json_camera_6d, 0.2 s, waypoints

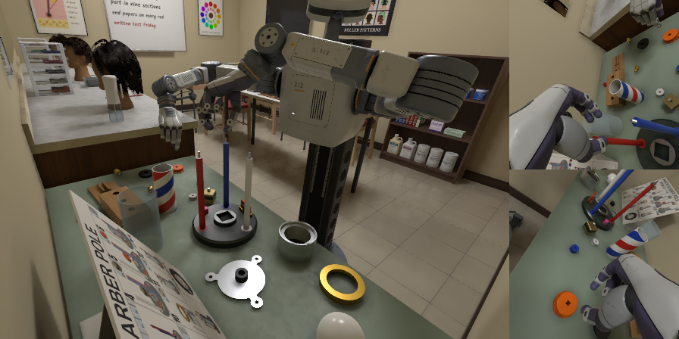R -300 -92 989, -11 91 41, 45 41 -79, 15, tips 15 25 124, 16 68 125, 6 43 74, -10 40 66, -22 39 59. L -90 -106 641, -18 97 18, 96 21 -17, 29, tips 16 -25 124, 24 -68 126, 6 -69 125, -10 -41 66, -22 -39 60. Base. Camera 470, 5 -90 -44
{"right": {"position": [-0.300, -0.092, 0.989], "rotation": [0.887, -0.094, 0.453, 0.449, 0.413, -0.793], "gripper": 0.015, "thumb": [0.015, 0.025, 0.124], "index": [0.016, 0.068, 0.125], "middle": [0.006, 0.043, 0.074], "ring": [-0.010, 0.040, 0.066], "little": [-0.022, 0.039, 0.059]}, "left": {"position": [-0.090, -0.106, 0.641], "rotation": [0.205, -0.147, 0.968, 0.962, 0.213, -0.172], "gripper": 0.029, "thumb": [0.016, -0.025, 0.124], "index": [0.024, -0.068, 0.126], "middle": [0.006, -0.069, 0.125], "ring": [-0.010, -0.041, 0.066], "little": [-0.022, -0.039, 0.060]}, "base": [0.000, 0.000, 0.000]}

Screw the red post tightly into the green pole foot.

{"right": {"position": [-0.300, -0.092, 0.989], "rotation": [0.886, -0.094, 0.453, 0.449, 0.413, -0.792], "gripper": 0.015, "thumb": [0.015, 0.026, 0.124], "index": [0.015, 0.068, 0.125], "middle": [0.006, 0.044, 0.073], "ring": [-0.010, 0.041, 0.066], "little": [-0.022, 0.039, 0.059]}, "left": {"position": [-0.083, -0.112, 0.653], "rotation": [0.213, 0.022, 0.977, 0.954, 0.209, -0.213], "gripper": 0.029, "thumb": [0.015, -0.024, 0.125], "index": [0.024, -0.068, 0.126], "middle": [0.006, -0.069, 0.125], "ring": [-0.010, -0.041, 0.066], "little": [-0.021, -0.039, 0.060]}, "base": [0.000, 0.000, 0.000]}
